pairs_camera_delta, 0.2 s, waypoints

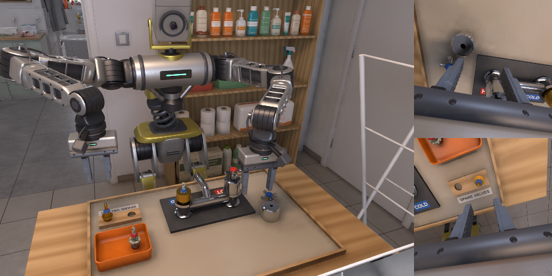R -286 100 779, -3 90 45, -96 9 -25, 36. L 139 138 819, -2 90 44, -96 10 -26, 65. Base. Camera 1437, 2 -90 -44

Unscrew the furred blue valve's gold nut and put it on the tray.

R: position x=+0 y=+0 z=+0 rotation rx=-0.1 ry=-0.3 rz=-0.4 | L: position x=-39 y=-28 z=-14 rotation rx=+0.4 ry=+3.1 rz=+1.4 | base forward=+0 left=+0 turn_left=+0.0
